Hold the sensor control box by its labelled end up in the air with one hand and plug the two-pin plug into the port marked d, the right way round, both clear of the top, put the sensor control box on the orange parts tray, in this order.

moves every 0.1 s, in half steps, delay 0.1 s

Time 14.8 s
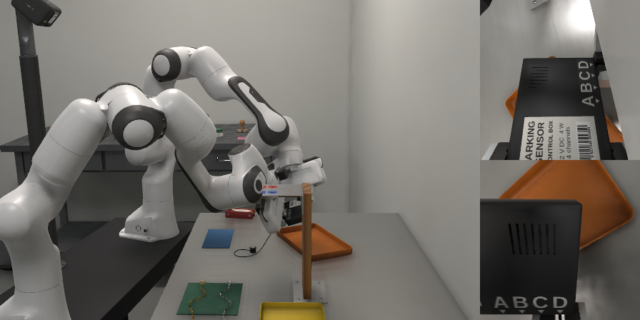C513 R531642639544585527486537408006e436545561 L543631652514582445411535530070e448523711

R503500494502504502500
R498502500
R493502503502506502500
R491502503504506503500
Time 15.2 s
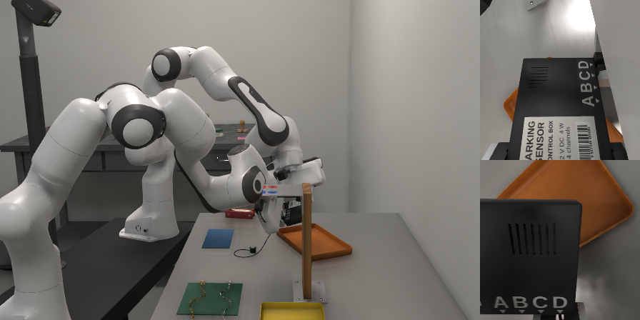C513 R529642640544586527483537409006e435544562 L542632652512583445412534533070e448523711

R491502505
R493502505502502502500
hold
hold
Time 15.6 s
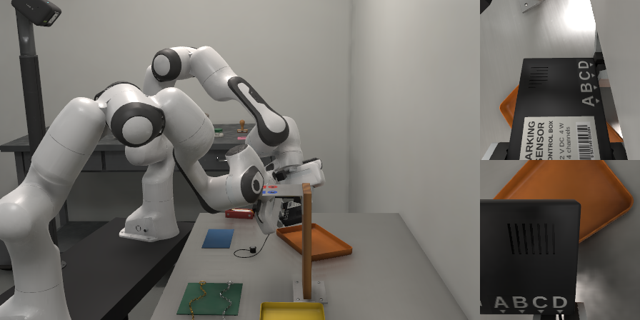C513 R528642640544586527480538410006e435544562 L541632652510583445412533534070e448523711

hold
R498500502500498500500
R500500500500498500516
hold
hold
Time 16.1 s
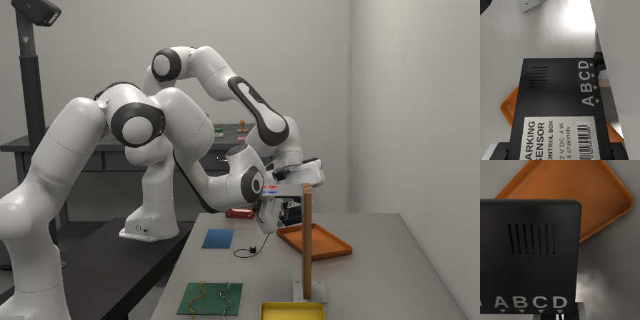C513 R529642640544586527481538409006e435544562 L542632652510583445412534534070e448523711

hold
hold
hold
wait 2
R483490495
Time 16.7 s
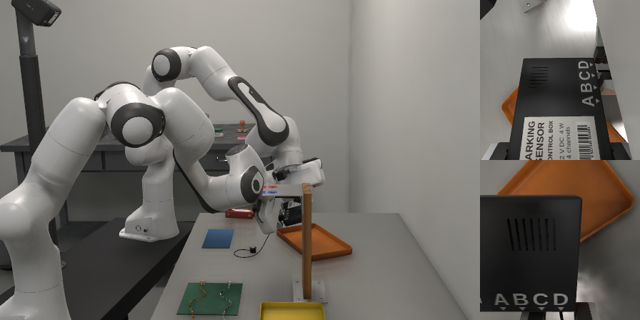C513 R528642640544586527481538409022e435544562 L542632652511583445412534534070e448523711

R461476490 L500500500500498500500
R441458478498500502500 L506508503500492502500
R433450465495502505500 L515520505497484504500
R444454458495502505500 L537538510490468511500
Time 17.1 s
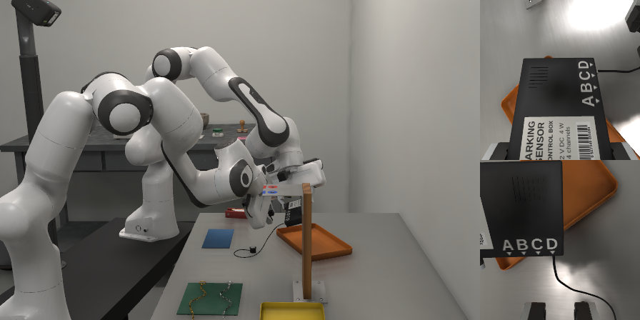C513 R517634635543586526480537409022e424534559 L543634652513582445410533528070e450524710

R460466461495502505500 L556552515479452519500
R478482472495502505500 L556562515467452527500
R486488486 L539560510461462530500
R492494497 L523554506461472530500
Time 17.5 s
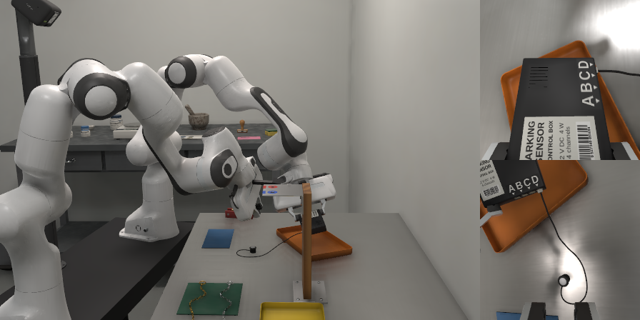C513 R511629630542588523479534408022e416528556 L554646655518573434402516491070e463531708

L512550504463480526500
R500500500 L506536503475490516500
L502524502487496506500
L498510500
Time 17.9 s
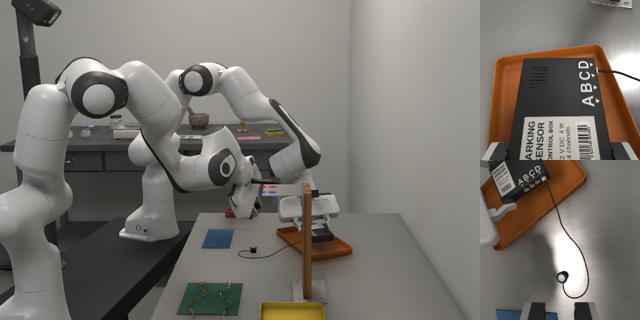C513 R510629629541588523478534408022e415527556 L556655655516562423402500480070e471537709

L498504500
hold
hold
L500504500
L500510498500498502500
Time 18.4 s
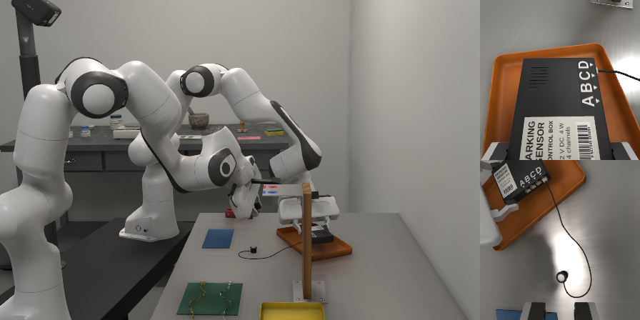C513 R510629629541588523478534408022e415527556 L555655655516561423402500480070e472538709

L500520498
L498526498498498500500
L500526500
L500522500
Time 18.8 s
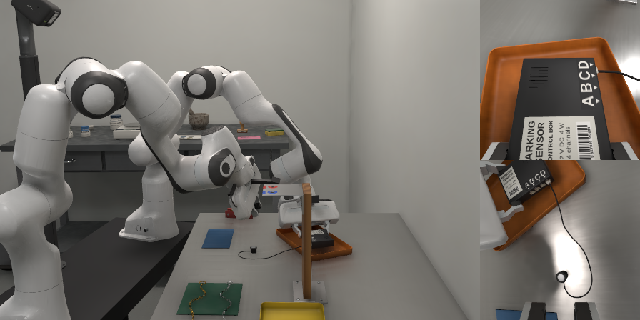C513 R510629629541588523478534408022e415527556 L555660655517561423402500478070e474540708

L500514500
L500508500
hold
L500502502
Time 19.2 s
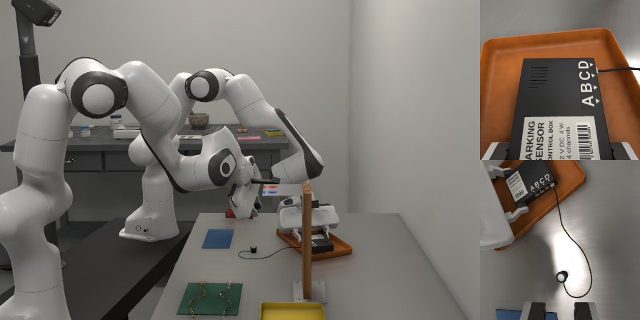C513 R510629629541588523478534408022e415527556 L555663655517561423402500478070e475541707

hold
hold
L500502500500500500510
hold
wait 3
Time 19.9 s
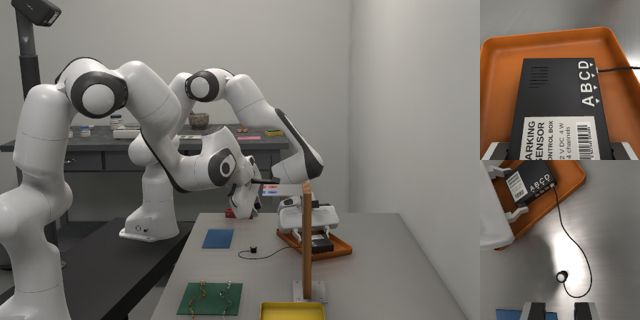C513 R510629629541588523478534408022e415527556 L555663655517561423402500478079e476542707

hold
L500498500
L499484504
L498466512502500500500
L496446522511496496500
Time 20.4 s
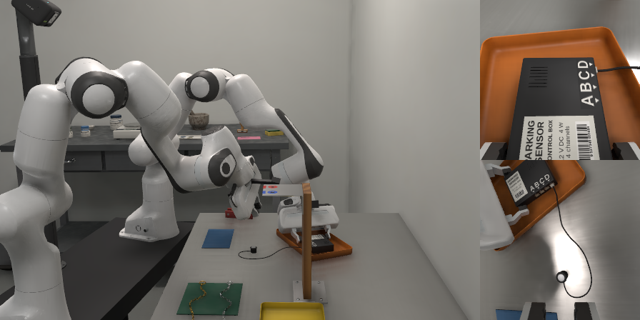C513 R510629629541588523478534408022e415527556 L555661656517561423402500478080e473539708

L495434530523494494500
L493428531534494491500
L494432536540492490500
L495440534538492490500
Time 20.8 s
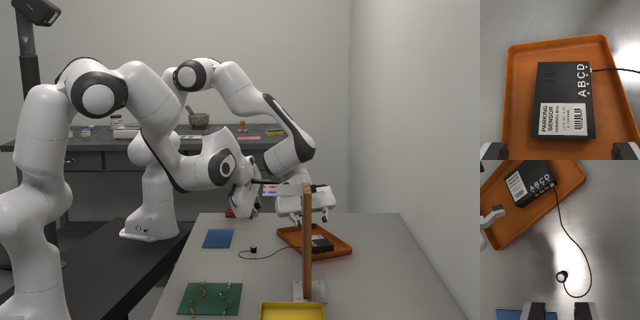C513 R510629629541588523478534408022e416527556 L554647662524573436404509475080e460529710

L496448528532492491500
L497466518523494494500
L498480510515496494500
L501492504
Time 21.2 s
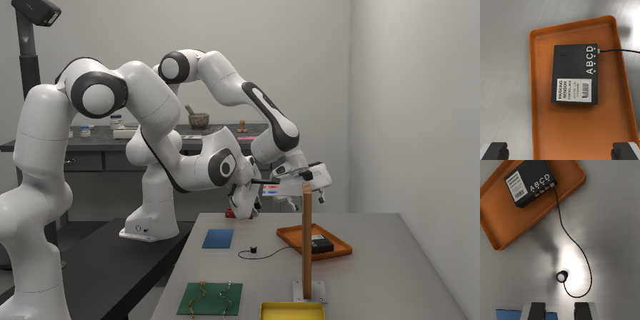C513 R510629629541588523478534408022e415527556 L553637668531583454406520473080e452525711

hold
L500500500
hold
hold
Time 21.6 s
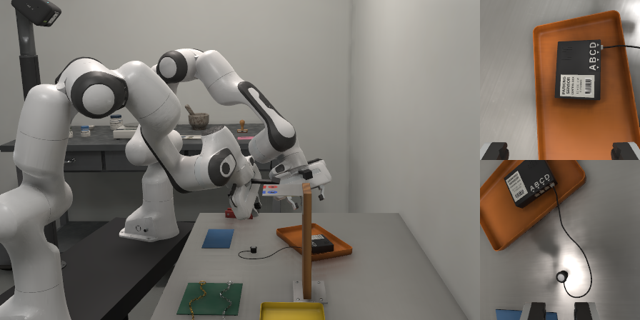C513 R510629629541588523478534408022e415527556 L553636668532583455406521472080e452525711

hold
hold
hold
hold
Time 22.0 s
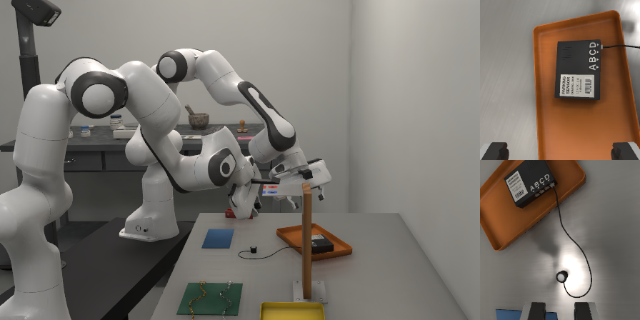C513 R510629629541588523478534408022e415527556 L553636668532583455406521472080e452525711

hold
hold
hold
hold
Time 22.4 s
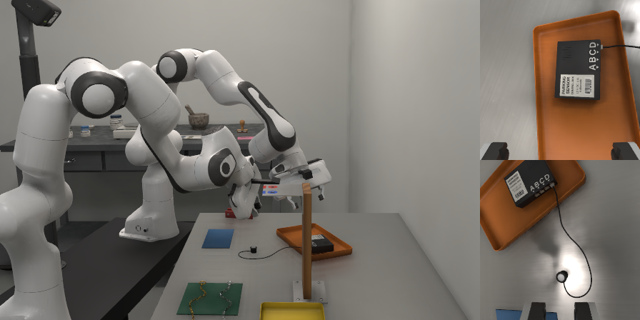C513 R510629629541588523478534408022e415527556 L553636668532583455406521472080e452525711

done
